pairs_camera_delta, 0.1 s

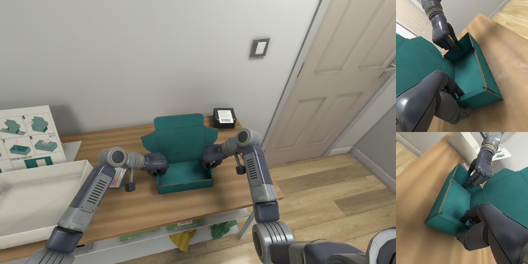R 54 151 720, -4 59 80, -100 -7 0, 0, tips 17 42 122, 21 59 124, 6 44 65, -10 43 58, -22 42 52. L -157 178 706, 4 59 81, -93 33 -19, 10, tips 14 -23 125, 16 -53 126, 6 -44 74, -10 -40 66, -21 -39 60. Base. Camera 658, 0 -72 -69

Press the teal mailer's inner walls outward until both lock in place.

R: position x=+2 y=+2 z=+1 rotation rx=-0.8 ry=-2.1 rz=+2.2 thumb thumb_x=+2 thumb_y=+24 thumb_z=-11 index index_x=+0 index_y=-26 index_z=-13 middle middle_x=+0 middle_y=+0 middle_z=-1 ring ring_x=+0 ring_y=+0 ring_z=+0 little little_x=+0 little_y=+0 little_z=+0 | L: position x=+0 y=+2 z=+2 rotation rx=-0.2 ry=+0.1 rz=-0.2 grip=-10 thumb thumb_x=+4 thumb_y=-30 thumb_z=-10 index index_x=+5 index_y=+22 index_z=-13 middle middle_x=+0 middle_y=+0 middle_z=-3 ring ring_x=+0 ring_y=+0 ring_z=-3 little little_x=+1 little_y=+0 little_z=-3 | base forward=+0 left=+0 turn_left=+0.0
